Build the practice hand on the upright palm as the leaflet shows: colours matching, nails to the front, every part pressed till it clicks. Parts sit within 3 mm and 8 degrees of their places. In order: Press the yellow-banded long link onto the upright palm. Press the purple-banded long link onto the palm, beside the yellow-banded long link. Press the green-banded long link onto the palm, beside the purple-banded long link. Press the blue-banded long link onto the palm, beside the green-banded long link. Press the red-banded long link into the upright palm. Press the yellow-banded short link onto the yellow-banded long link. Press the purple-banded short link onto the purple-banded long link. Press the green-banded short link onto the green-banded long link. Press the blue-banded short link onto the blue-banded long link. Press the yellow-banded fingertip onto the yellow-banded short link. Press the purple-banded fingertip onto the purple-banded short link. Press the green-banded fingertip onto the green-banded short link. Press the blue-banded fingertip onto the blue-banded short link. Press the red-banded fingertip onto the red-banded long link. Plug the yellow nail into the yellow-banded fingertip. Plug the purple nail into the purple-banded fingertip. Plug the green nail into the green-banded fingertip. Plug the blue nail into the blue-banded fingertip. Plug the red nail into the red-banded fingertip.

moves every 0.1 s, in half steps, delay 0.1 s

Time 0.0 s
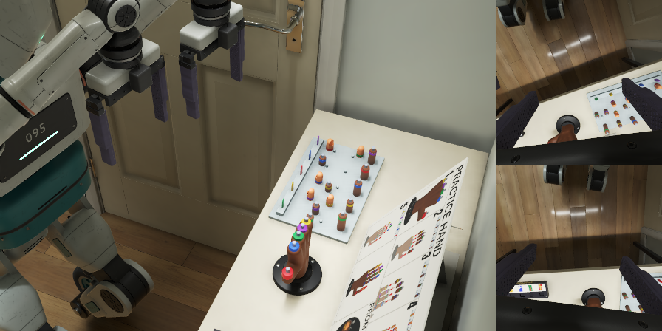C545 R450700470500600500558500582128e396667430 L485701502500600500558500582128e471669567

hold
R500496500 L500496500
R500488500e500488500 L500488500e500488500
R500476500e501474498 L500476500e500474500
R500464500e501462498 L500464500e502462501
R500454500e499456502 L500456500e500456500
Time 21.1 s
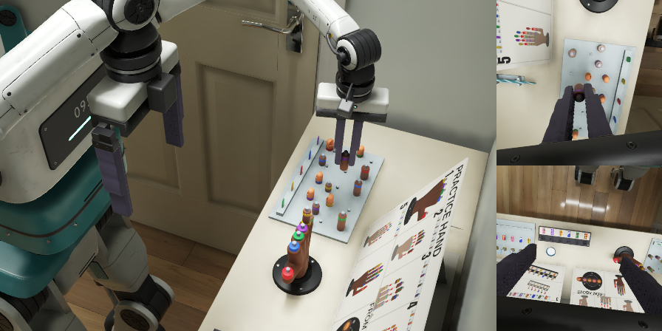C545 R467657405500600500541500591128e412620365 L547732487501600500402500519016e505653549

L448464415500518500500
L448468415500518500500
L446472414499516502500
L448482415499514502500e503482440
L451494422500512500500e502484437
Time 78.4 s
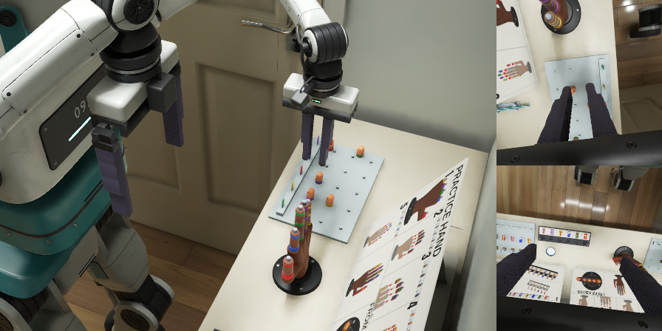C545 R468657405500600500541500591128e412620365 L534728487500600500408500540022e503653555

L522556589
L522556589
L522558589
L523558587
L521564579
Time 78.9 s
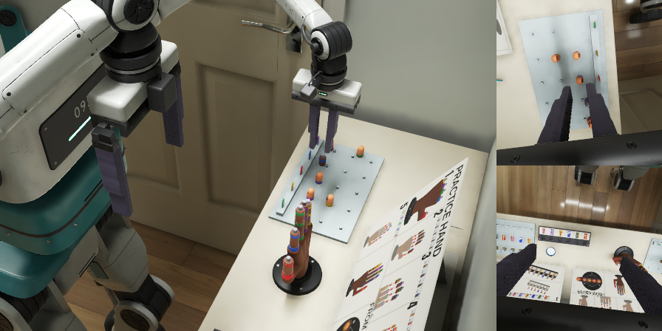C545 R467657405500600500541500591128e412620365 L540744511500600500408500540022e496663571

L517566566e484518521
L510558540
L505544516
L503524504
hold
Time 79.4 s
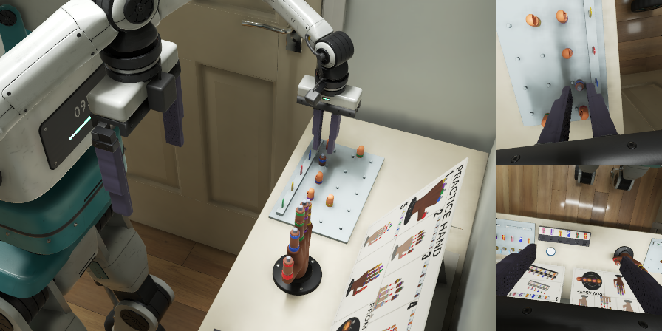C545 R467657405500600500541500591128e412620365 L543760526500600500408500540022e493668576

L500500500
hold
L500502500
L498514499
L498528499
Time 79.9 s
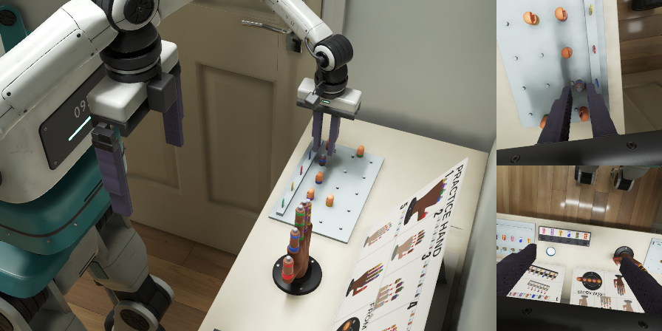C545 R467657405500600500541500591128e412620365 L544761526500600500408500540022e493669575

L500532500
L500530500e504516497
L500520500e499514502
L502510501
hold
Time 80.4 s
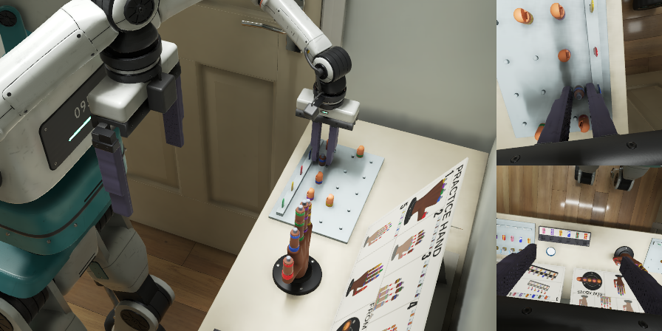C545 R468657405500600500541500591128e412620365 L543768526500600500408500540022e494672574

hold
L498500499500500500477
hold
hold
hold
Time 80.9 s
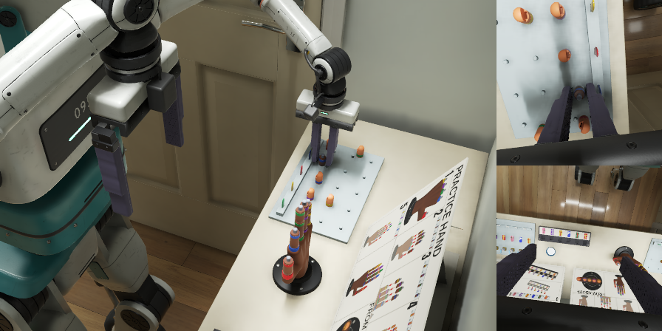C545 R467657405500600500541500591128e412620365 L543768526500600500408500540016e494672574

hold
hold
hold
hold
L500482500
L501460498
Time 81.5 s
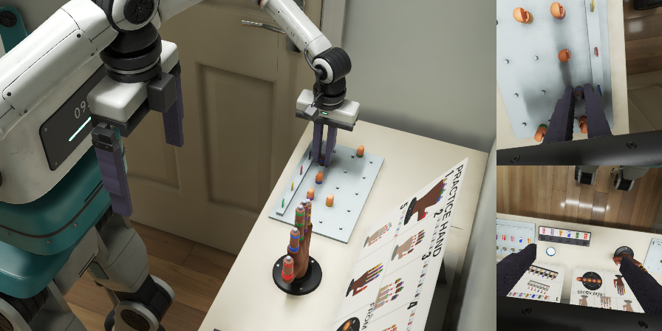C545 R468657405500600500541500591128e412620365 L543768526500600500408500540015e494672574

L498436487
L493422471
L484424449
L480434428
L479438416
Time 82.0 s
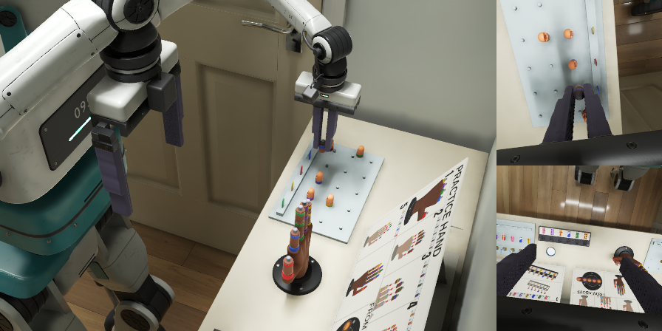C545 R467657405500600500541500591128e412620365 L541748515500600500408500540015e495667573

L477438415e528466456
L476438414e528464452
L477440415e526464448
L477440415
L479438416
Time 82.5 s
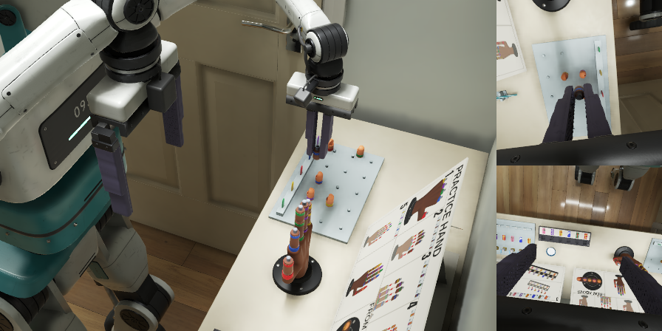C545 R467657405500600500541500591128e412620365 L535733494500600500408500540015e501659562

L477438415
L477440415
L478442413
L478446411e508464425
L475460407e507468420
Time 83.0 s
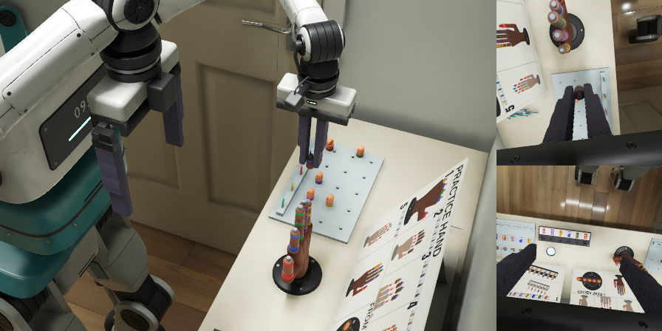C545 R468657405500600500541500591128e412620365 L529716471500600500408500540015e506650544

L475478403e505480414
L475496403e504490409
L475504407
L481506426
L488504450
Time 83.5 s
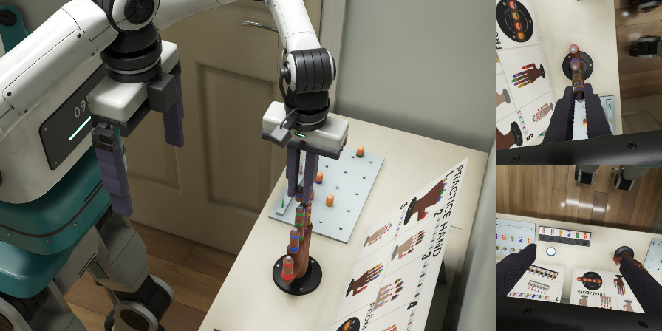C545 R468657405500600500541500591128e412620365 L522713445500600501408499540015e507645520

L494502477
hold
hold
hold
L500522500
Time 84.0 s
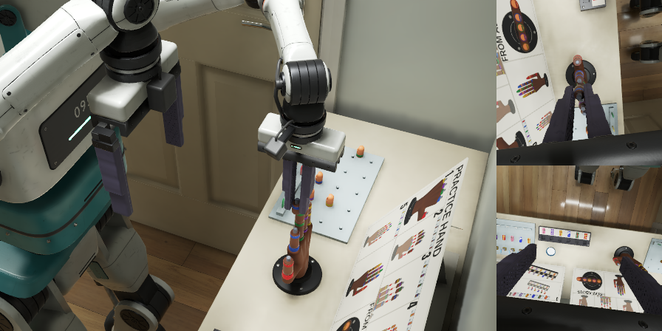C545 R467657405500600500541500591128e412620365 L521713441500600500408500540015e507645514

L500542500
L502550501
L500546500
L500534500
L500520500
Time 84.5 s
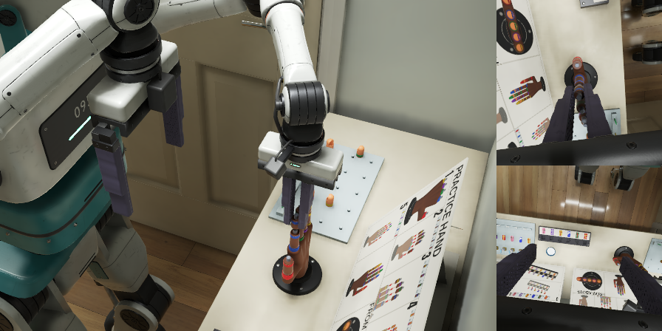C545 R468657405500600500541500591128e412620365 L521724441500600500408500540015e508650514

L500514500
L500512500
L500512500
L500512500
hold
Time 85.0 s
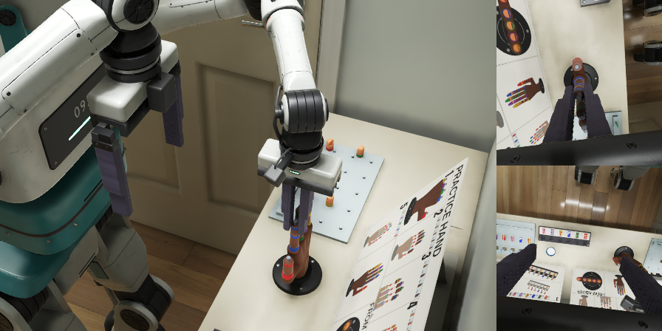C545 R467657405500600500541500591128e412620365 L521727441500600500408500540015e509652514

hold
hold
L500504500
L500498500
L500496500
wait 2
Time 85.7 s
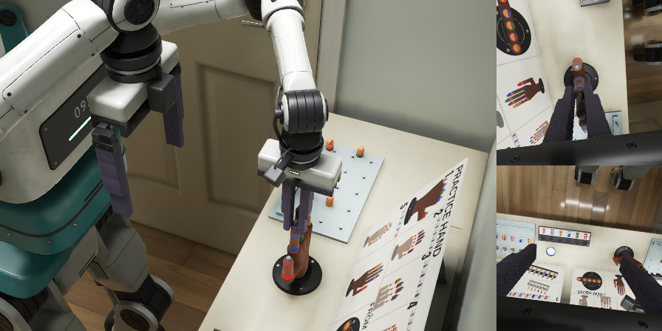C545 R468657405500600500541500591128e412620365 L521727441500600500408500540015e509652514

L500498500500498500515
L500500500500498500512
hold
hold
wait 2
L500478500
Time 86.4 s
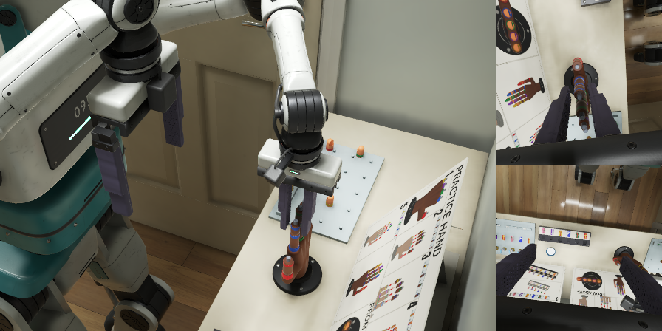C545 R467657405500600500541500591128e412620365 L521727441500600500408500539027e509652514

L500456500
L502442505
L506442514e491470513
L517460536
L526484557500502500500
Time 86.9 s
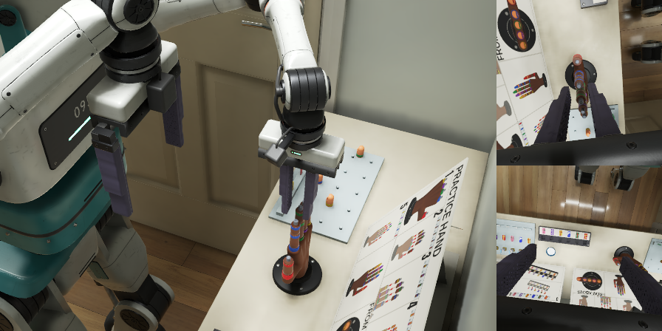C545 R467657405500600500541500591128e412620365 L522716442500600500408500539027e507647516

L535500578
L540510590
L540528590
L537548583502502501500
L531566573e498528554
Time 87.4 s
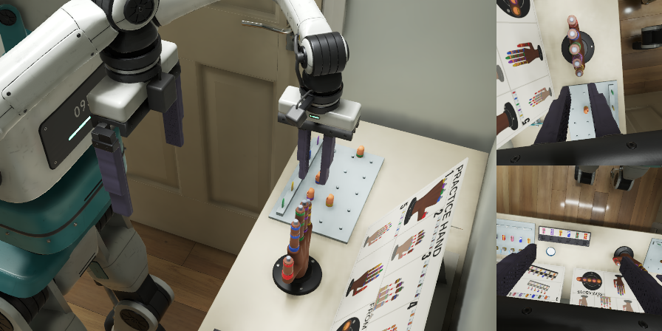C545 R467657405500600500541500591128e412620365 L531716463500600499408501540027e508649534

L529576565
L528578563
L528580563500502500500
L529580561
L527580560
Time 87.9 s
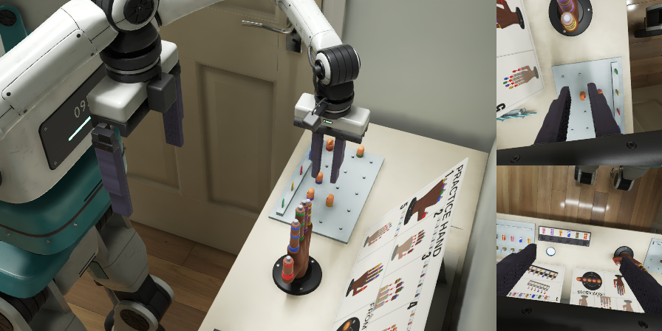C545 R467657405500600500541500591128e412620365 L539737481500600500409500541027e507659548

L524580553
L520580543
L512566525
L504546509e502510496
L502522501e502504496
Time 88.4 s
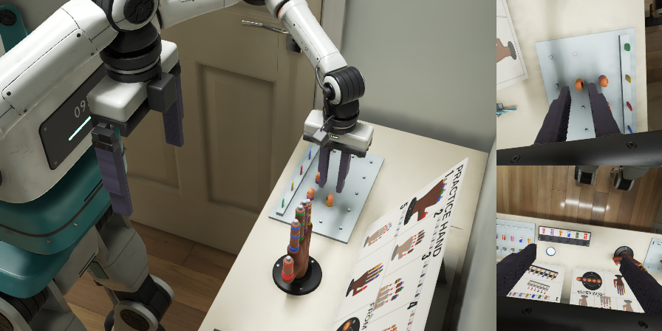C545 R468657405500600500541500591128e412620365 L545758494499600500409500542027e506668554

hold
L499500502
L500500500500502500500
hold
hold
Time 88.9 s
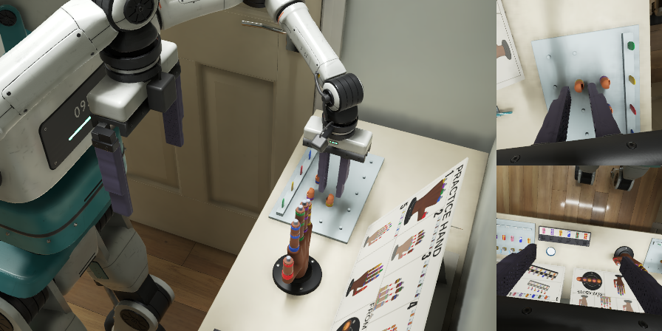C545 R467657405500600500541500591128e412620365 L545761494500600500409500542027e507669554

L500518500
L500534500500498500500
L499540502
L500534500
L500522500
